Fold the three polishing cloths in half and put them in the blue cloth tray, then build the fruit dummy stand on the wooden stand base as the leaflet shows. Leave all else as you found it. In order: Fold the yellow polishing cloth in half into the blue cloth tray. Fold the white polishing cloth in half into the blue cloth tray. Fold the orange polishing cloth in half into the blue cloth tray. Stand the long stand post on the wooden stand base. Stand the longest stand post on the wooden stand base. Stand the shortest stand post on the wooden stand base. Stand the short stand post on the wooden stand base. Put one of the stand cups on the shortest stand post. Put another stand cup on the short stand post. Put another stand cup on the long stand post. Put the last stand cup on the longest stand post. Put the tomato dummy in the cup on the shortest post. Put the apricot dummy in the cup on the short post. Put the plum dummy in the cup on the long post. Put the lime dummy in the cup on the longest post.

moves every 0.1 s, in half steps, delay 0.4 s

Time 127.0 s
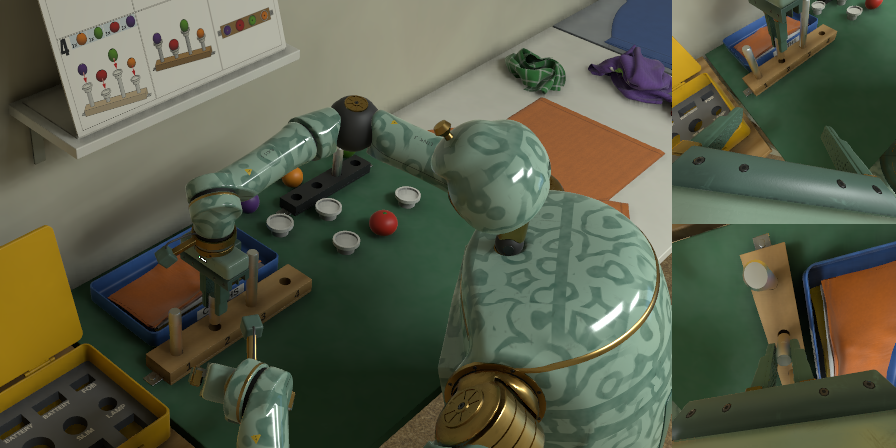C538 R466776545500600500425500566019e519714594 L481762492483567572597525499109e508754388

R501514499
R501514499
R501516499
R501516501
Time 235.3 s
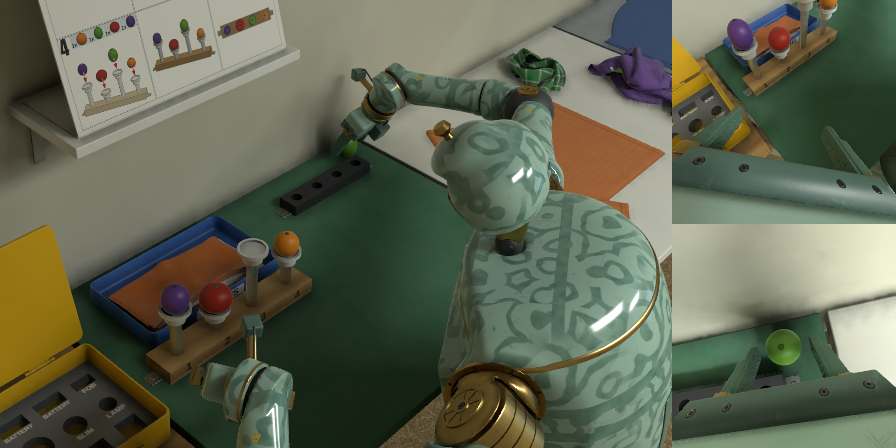C538 R522787693463587533566500575068e601725633 L481762492483567572597525499109e508754388

R500498500
R500498500500500500496
hold
R501498499500500500496
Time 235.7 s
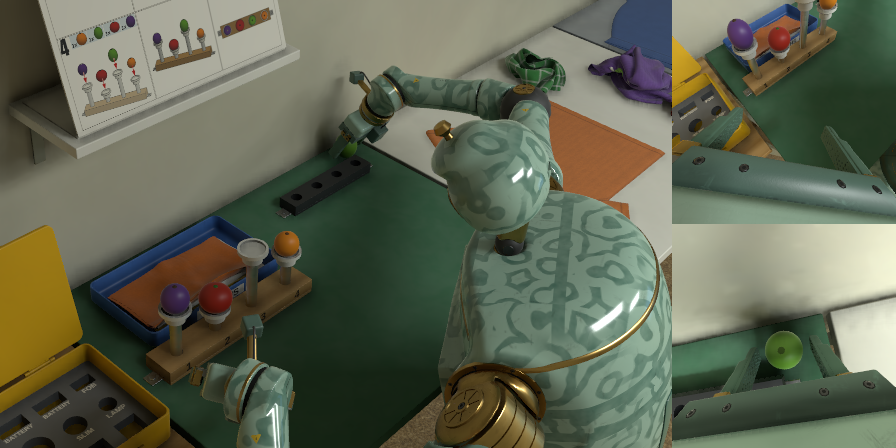C538 R521789693463587533566500575068e599725633 L481762492483567572597525499109e508754388

R500498500500500500496
R500498500500500500496
R500500500500500500496
R501500499501500501495
hold
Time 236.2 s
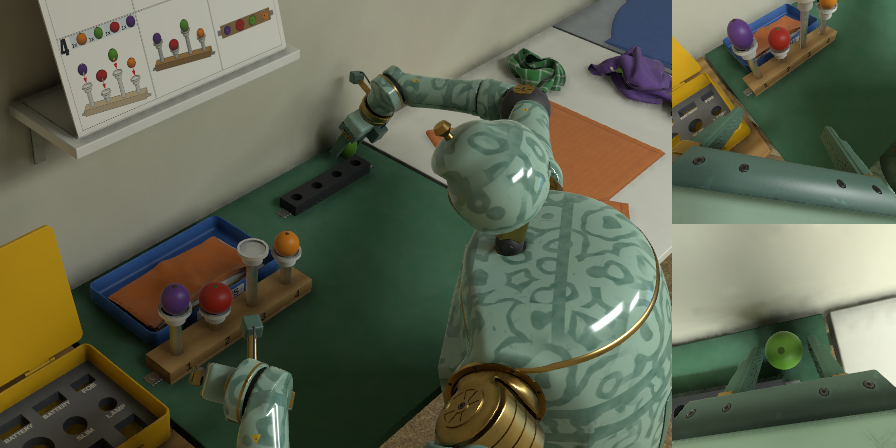C538 R521789693463587533566500575062e599725633 L481762492483567572597525499109e508754388

hold
hold
R500498500500500500496
hold
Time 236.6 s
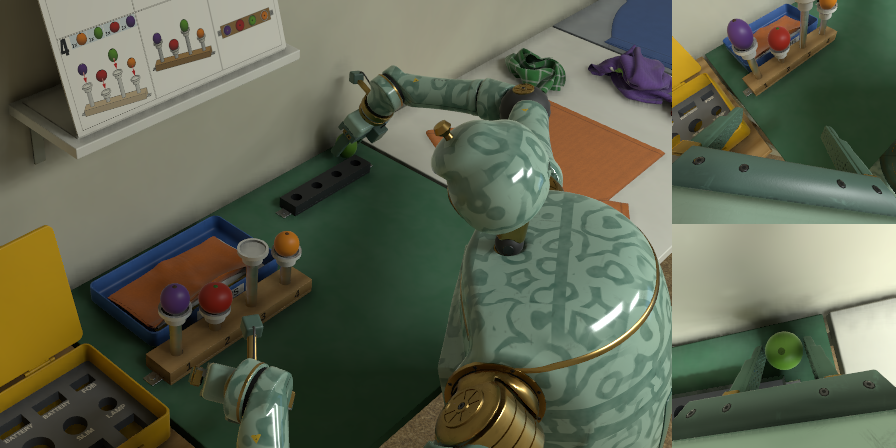C538 R521789693462587533566500575053e600725633 L481762492483567572597525499109e508754388

R500498500500500500496
hold
R501498499500500500496
hold
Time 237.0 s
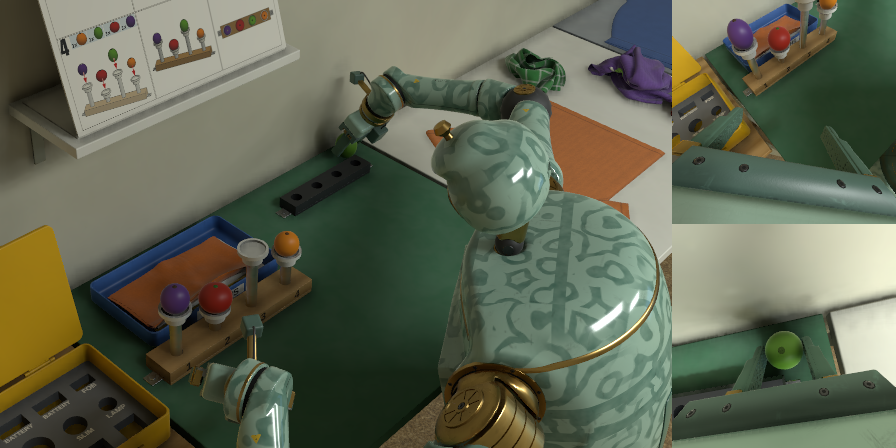C538 R521789693462586533566500575049e600725633 L481762492483567572597525499109e508754388

R503498500500500500496
hold
R500500500
hold
hold
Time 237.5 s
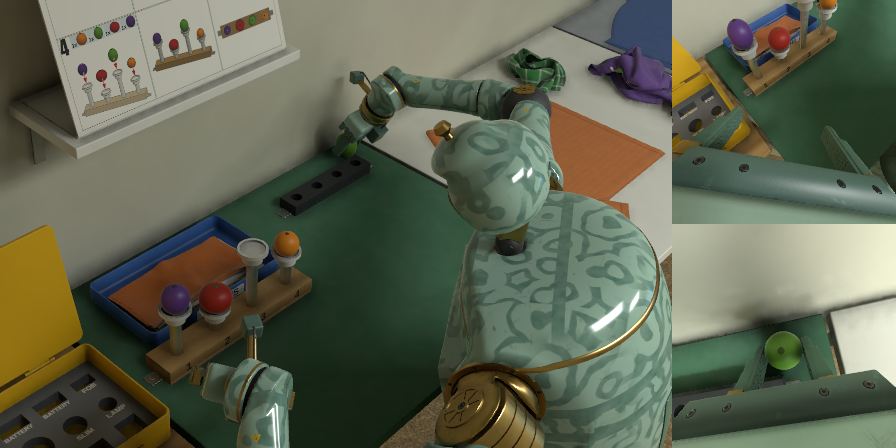C538 R521788693462586533566500575047e600725633 L481762492483567572597525499109e508754388

R501492499
R501486499
R500478500
R500472497
R504466483
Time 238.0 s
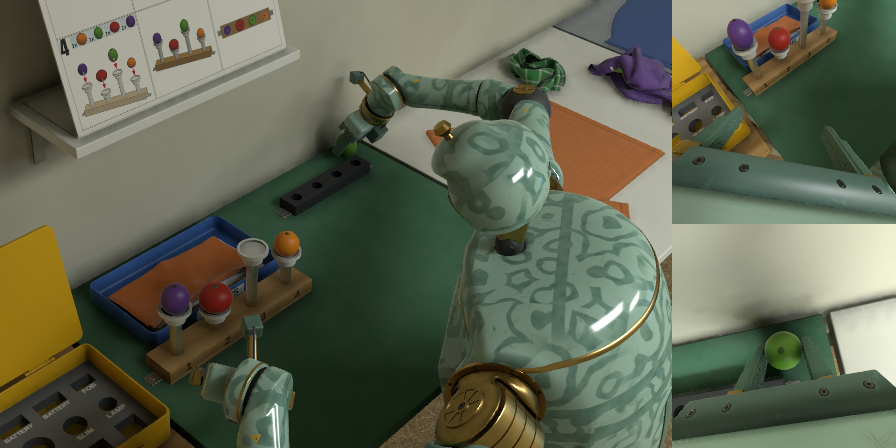C538 R521788693462586533566500575047e600725633 L481762492483567572597525499109e508754388

R508464466
R509460452
R504458441
R499460429
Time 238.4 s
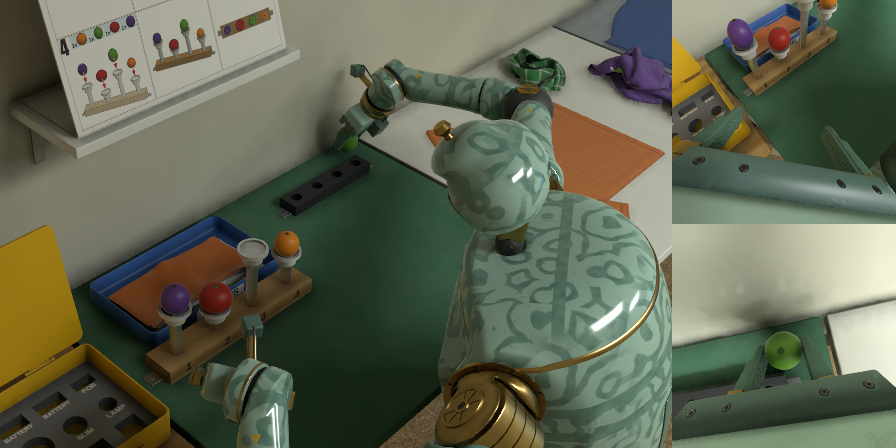C538 R522784692462586533566500575047e601725633 L481762492483567572597525499109e508754388

R493462420
R489466416
R487468416e504506496
R487470413e501506499
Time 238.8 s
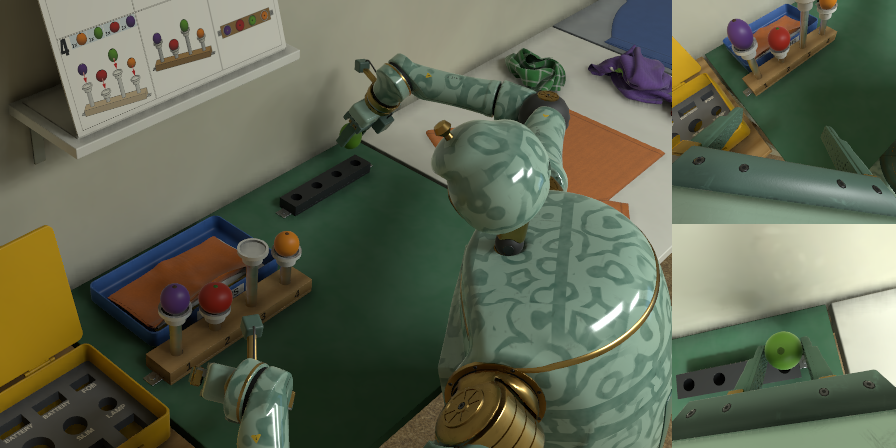C538 R523775682462586534566500575047e608727631 L481762492483567572597525499109e508754388

R487468413e496500501
R488468414e490494504
R487468413
R484470413
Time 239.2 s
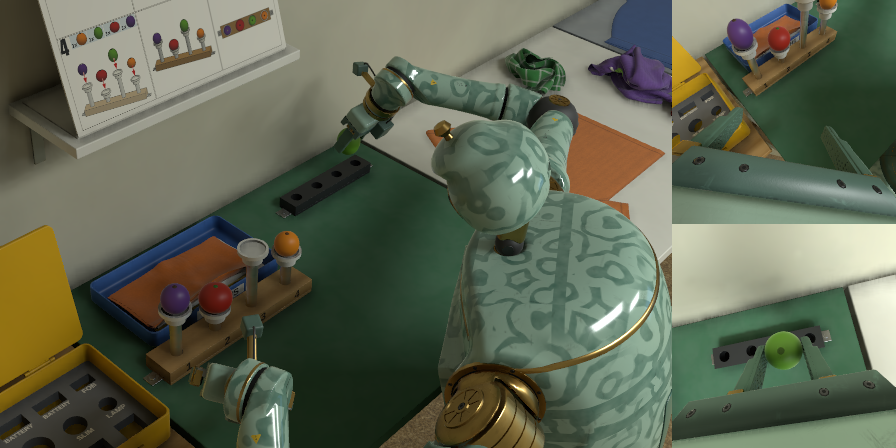C538 R521768664462586534566500575047e612728630 L481762492483567572597525499109e508754388

R482472414
R480472414499500499500
R477474414
R474476413
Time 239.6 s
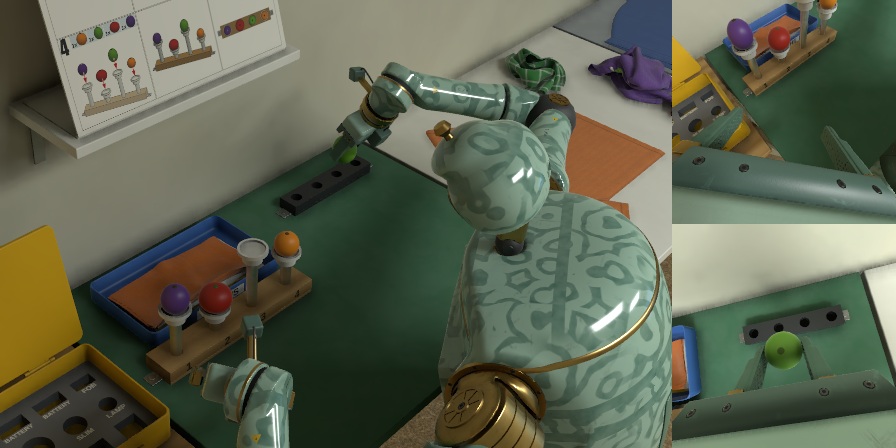C538 R518762646462586534566500575047e611727631 L481762492483567572597525499109e508754388

R473476415
R470476415
R468476416
R468476416e419456497 Le500500500
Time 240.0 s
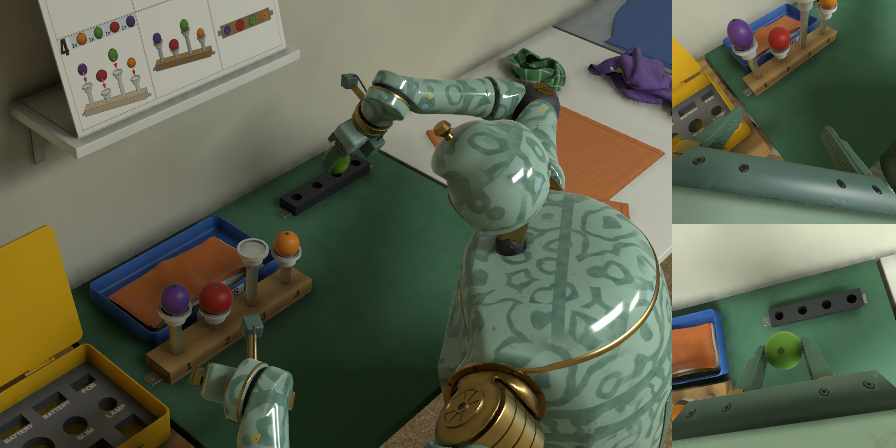C538 R514756628463586534567500575047e603723633 L481762492483567572597525499109e508754388

R470476417
R471476419
R468480419
R464482420
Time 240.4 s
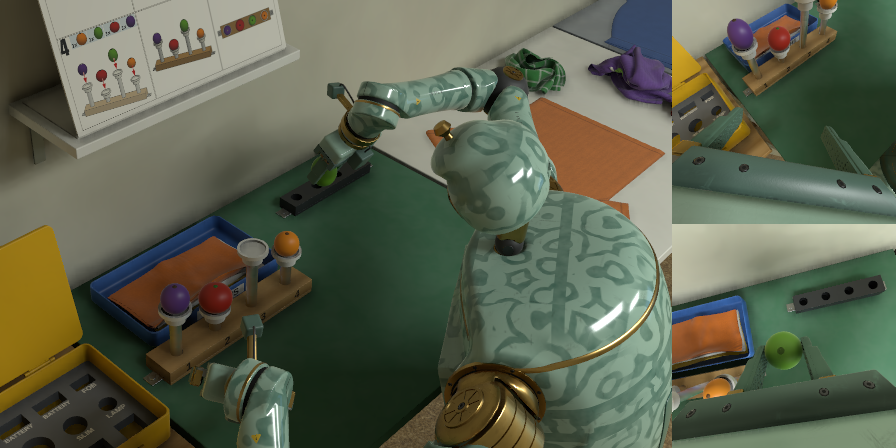C538 R507751610463587533566500575047e588717634 L481762492483567572597525499109e508754388

R461484420
R455488422
R452492425
R449496428
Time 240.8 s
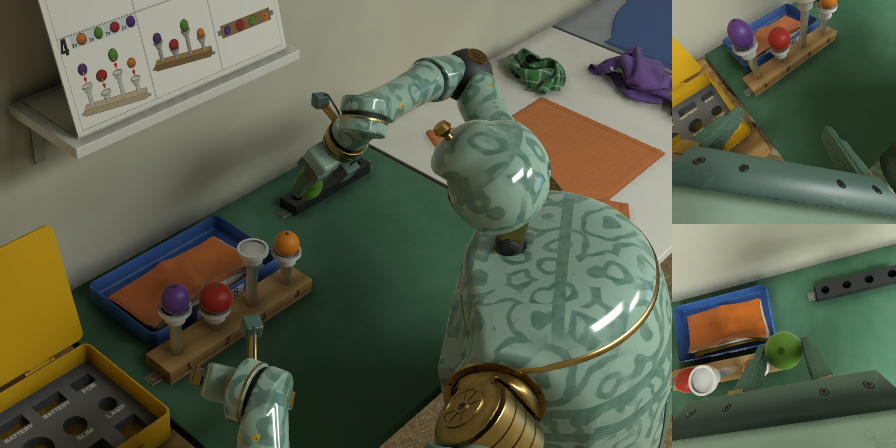C538 R501746593463587533566500575047e569708631 L481762492483567572597525499109e508754388

R449498430
R453504438
R461510449
R471518464
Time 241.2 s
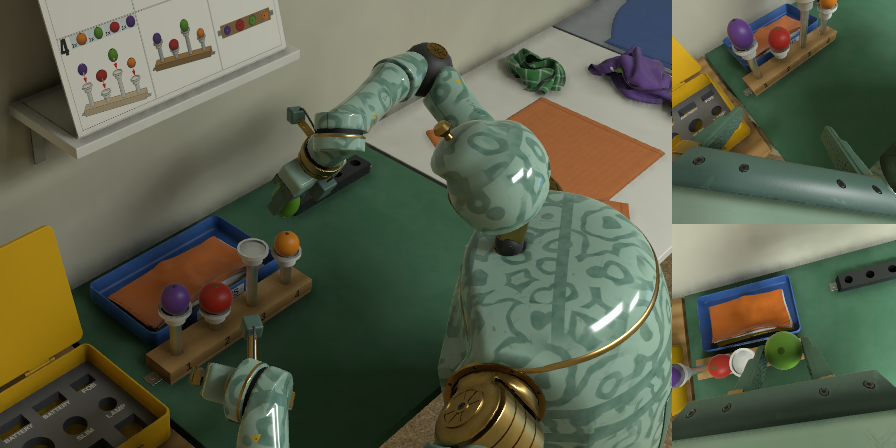C538 R491744576463587533566499575047e550701622 L481762492483567572597525499109e508754388

R483520478
R494514490
hold
hold
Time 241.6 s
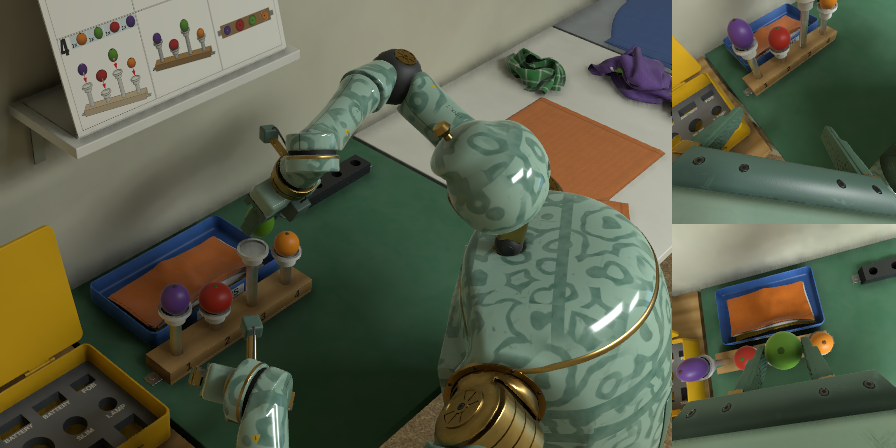C538 R482746564463587533566500575047e536700611 L481762492483567572597525499109e508754388

hold
hold
R500506500
R503512500
R503512500
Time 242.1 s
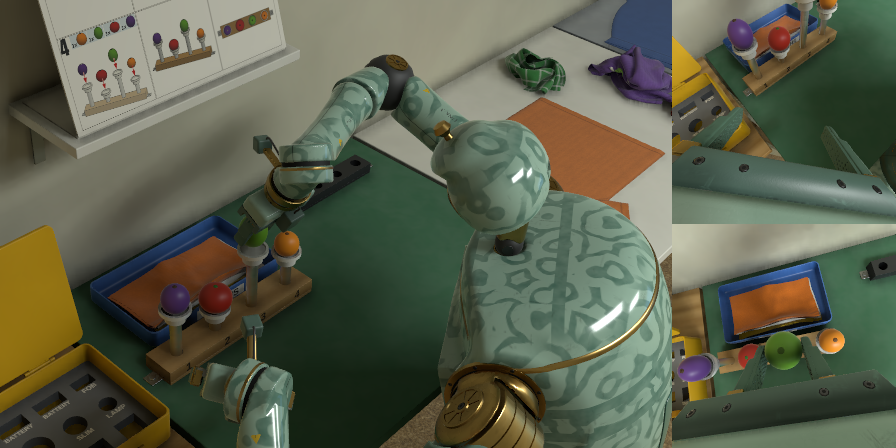C538 R480749562463587533566500575047e533702608 L481762492483567572597525499109e508754388

R503510500
R500508500
R500508500
R500506500
R501504499
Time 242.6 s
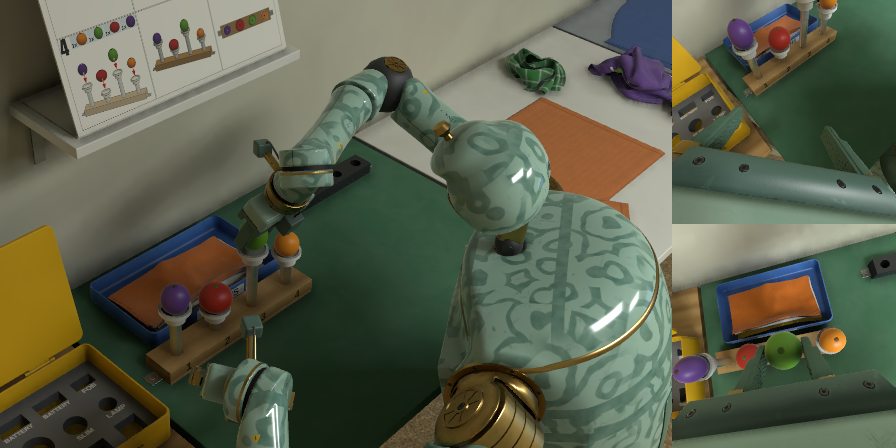C538 R480751562463587533566500575047e533703609 L481762492483567572597525499109e508754388

hold
hold
hold
R501500501500500500500
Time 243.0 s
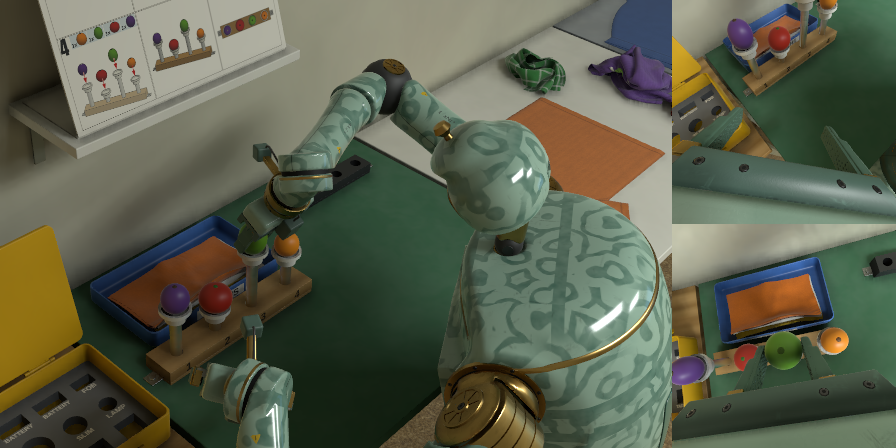C538 R480752562463587533566500575047e532704609 L481762492483567572597525499109e508754388

R501500501500500500513
hold
R501498499
hold
hold
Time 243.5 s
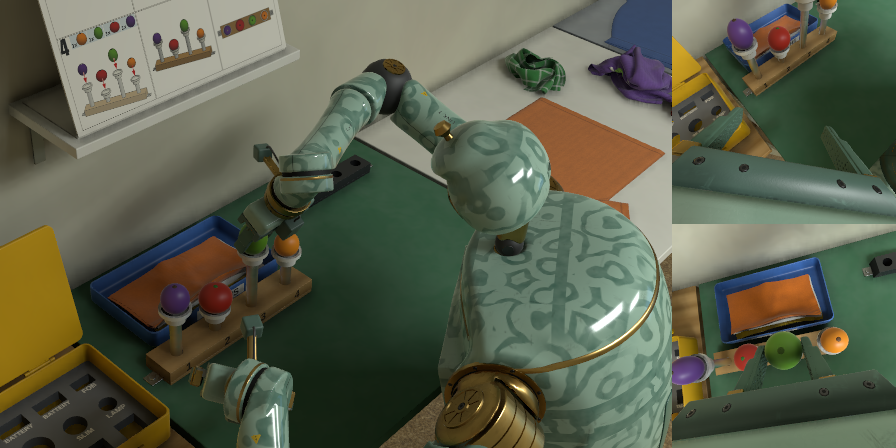C538 R480752562462587533566500575049e532704609 L481762492483567572597525499109e508754388

R501494499
R504486496500500500503
R510474491
R516462488
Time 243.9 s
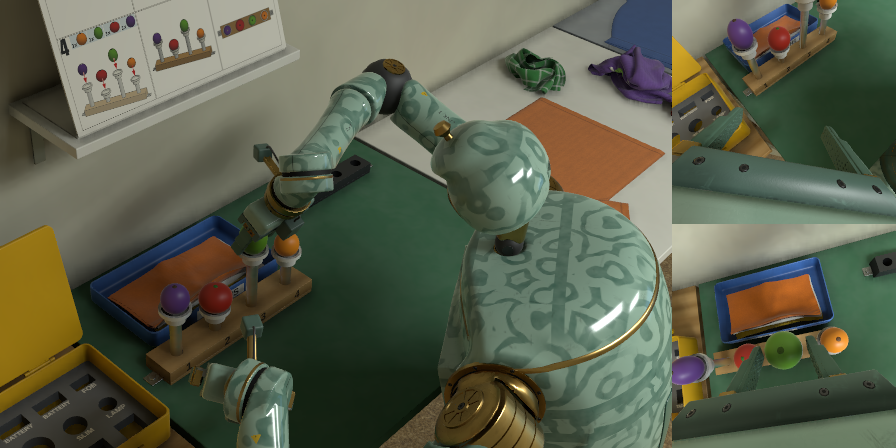C538 R480752562463587533566500575060e532704609 L481762492483567572597525499109e508754388

R519450486
R518446484
R512464489
R504486496
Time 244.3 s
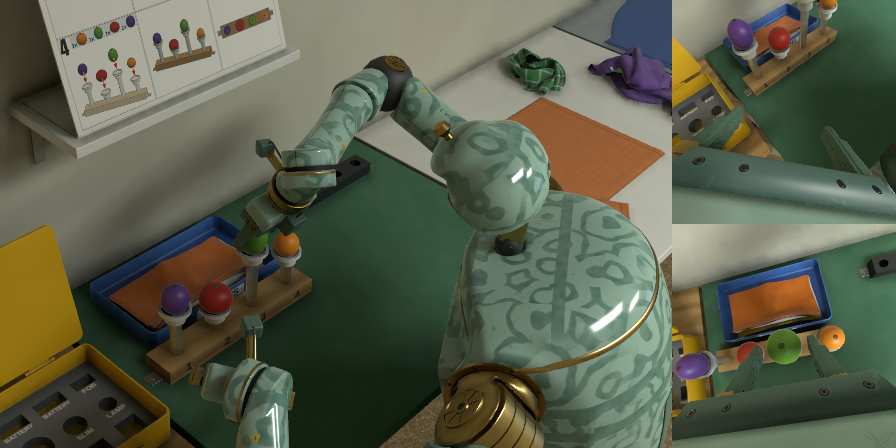C538 R481749561462587533566500575063e533702608 L481762492483567572597525499109e508754388

hold
hold
R523490501500500500511
R544482504500500500529
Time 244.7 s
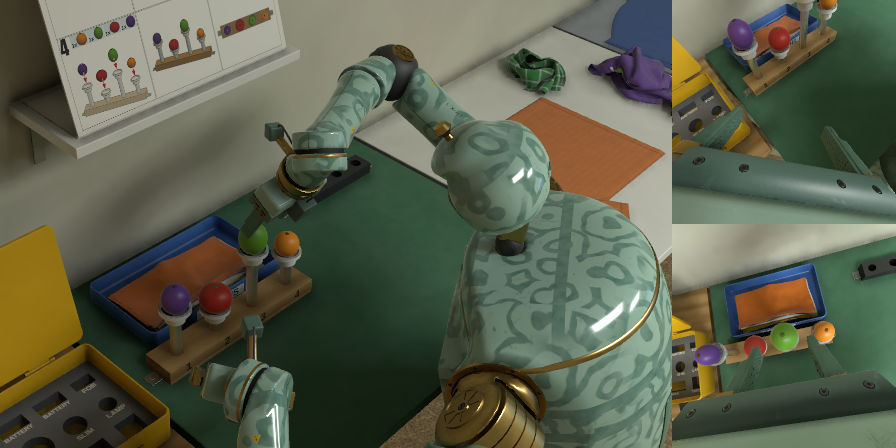C538 R484740558462587533566500575063e534696606 L481762491483567572597525499109e508754388

R559478512500498500500
R564482521499496496506
R569488532498494491500
R573492543498492489505
